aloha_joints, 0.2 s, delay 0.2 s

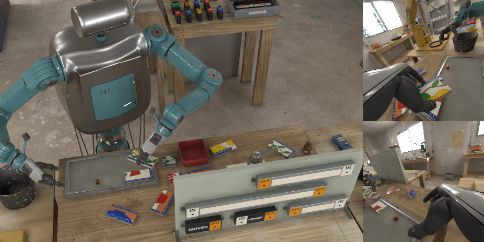R joints -27 42 37 120 96 -59 11, 360 -346 113, 7 76 -64, 100 -10 -1, 50, tips 15 2 124, 15 91 126, 6 43 74. L joints 70 29 -72 102 79 -56 15, 441 -25 115, -29 -23 -93, -55 83 -4, 32, tips 16 -14 124, 16 -78 125, 6 -44 63. Torso joints 283. Base. Camera 1556 -502 1381, -64 38 -67, 51 86 -1
[1.224, 0.503, -1.254, 1.778, 1.373, -0.969, 0.258, 0.33, 0.016, -0.014, 0.124, 0.016, -0.078, 0.125, 0.006, -0.044, 0.063, -0.480, 0.728, 0.647, 2.097, 1.676, -1.024, 0.199, 0.52, 0.015, 0.002, 0.124, 0.015, 0.091, 0.126, 0.006, 0.043, 0.074, 0.283, 0.000, 0.000, 0.000]

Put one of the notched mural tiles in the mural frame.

[1.224, 0.502, -1.255, 1.779, 1.372, -0.970, 0.259, 0.17, 0.018, -0.036, 0.120, 0.018, -0.057, 0.121, 0.006, -0.044, 0.063, -0.480, 0.726, 0.649, 2.096, 1.678, -1.025, 0.196, 0.53, 0.015, 0.001, 0.124, 0.015, 0.092, 0.125, 0.006, 0.043, 0.074, 0.283, 0.000, -0.011, 0.006]
